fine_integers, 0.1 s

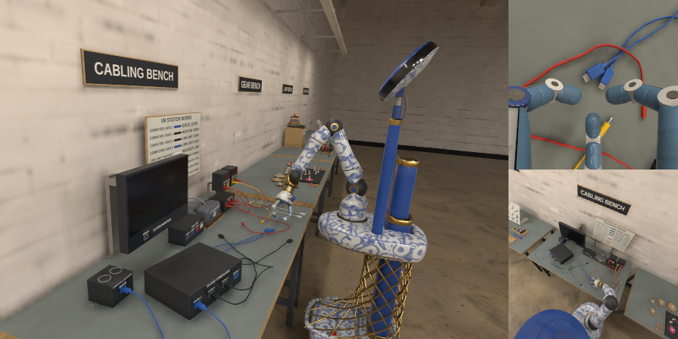R 437 177 62, 20 50 -84, 96 6 27, 30, tips 0 -22 132, 20 12 133, -20 11 132. Base. Camera 98 1671 702, 30 -92 -24, -95 -32 6
43673,17727,6183,-18725,-21463,-7944,2964,0,-2241,13249,1983,1190,13264,-1991,1137,13236,0,0,0

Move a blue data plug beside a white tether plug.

43790,17900,5670,-19556,-20936,-8082,2992,0,-2237,13248,1991,1193,13257,-1988,1128,13243,11,3,1
